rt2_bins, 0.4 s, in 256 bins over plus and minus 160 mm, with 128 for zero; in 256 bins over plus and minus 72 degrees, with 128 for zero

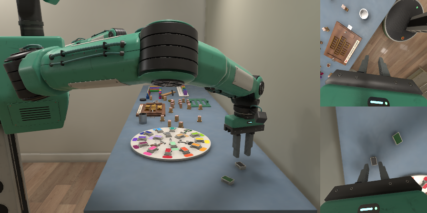R 644 -385 54, 0 0 -100, -100 6 0, 30. L 395 297 221, -1 0 -100, -100 -8 1, 30. Base. Camera 172 -949 387, 33 91 -25, 94 -34 -1

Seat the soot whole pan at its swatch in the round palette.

0 128 128 126 128 128 128 187 128 128 128 128 128 128 187 128 128 128
